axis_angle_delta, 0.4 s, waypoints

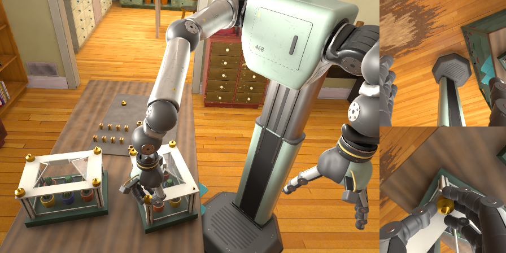R 648 3 167, 0 -1 -100, 25 -97 1, 20, tips 0 -16 143, 23 8 143, 0 21 147, -23 8 143. L 448 384 377, -1 0 -100, 40 -91 0, 126, tips 0 76 145, 23 -74 147, 0 -74 147, -23 -74 147. Base. Camera 931 440 847, -56 -56 -61, -74 67 6

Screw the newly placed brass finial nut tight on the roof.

right position: 0.2 0.2 0.0; rotation: -0.07 0.01 -1.00 26.0; gripper: 0.6; thumb: 0.0 1.4 -0.7; index: 0.0 0.0 0.0; middle: 0.0 -1.7 -0.5; ring: 0.0 0.0 0.0
left position: 0.0 0.0 0.0; rotation: 0.97 0.07 -0.23 0.1
base: 0.0 0.0 0.0
